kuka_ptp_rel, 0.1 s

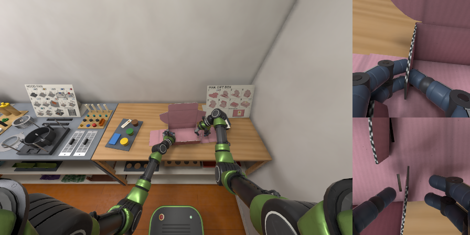R joints 5 26 76 41 -102 89, 628 -200 67, 6 0 -100, 5 -100 0, 36, tips 0 -27 145, 12 29 147, -12 23 146. L joints -17 2 85 44 -27 60, 661 61 43, 87 11 -47, 12 -99 -1, 0, tips 0 3 143, 12 -10 146, -12 -10 146. Torso joints 654. Base. Head 0 48. Camera 109 -1 838, 67 0 -74, 0 -100 0

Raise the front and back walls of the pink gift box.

R: PTP_REL {A1 -0.16, A2 -0.40, A3 2.89, A4 -0.87, A5 -0.72, A6 2.10}
R: GRIP(84.0)
R: SET_thumb({thumb_x 0.0, thumb_y -8.1, thumb_z 0.4})
R: SET_index({index_x 0.0, index_y 8.4, index_z 0.6})
R: SET_middle({middle_x 0.0, middle_y 8.3, middle_z 0.1})
L: GRIP(0.3)
